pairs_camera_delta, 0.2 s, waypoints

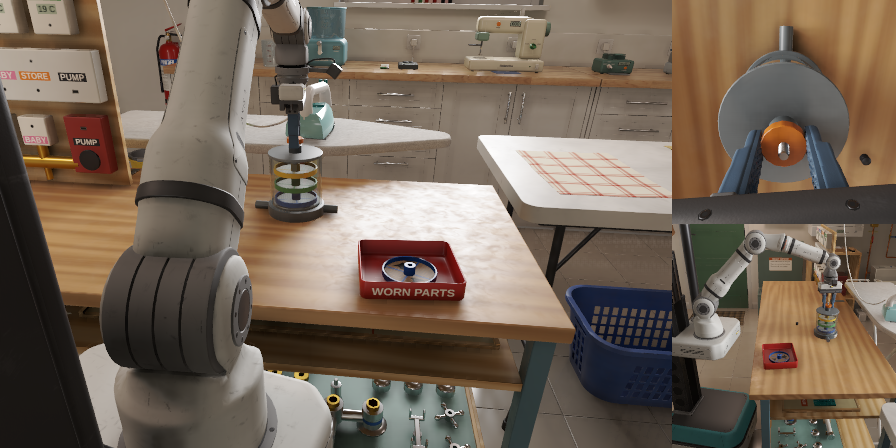R -89 -181 1002, -1 90 43, 0 43 -90, 34. Base. Camera 431, 2 -90 -43

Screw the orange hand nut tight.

position x=+1 y=+0 z=-1 rotation rx=-0.2 ry=+26.5 rz=+12.9 grip=-34 | base forward=+0 left=+0 turn_left=+0.0
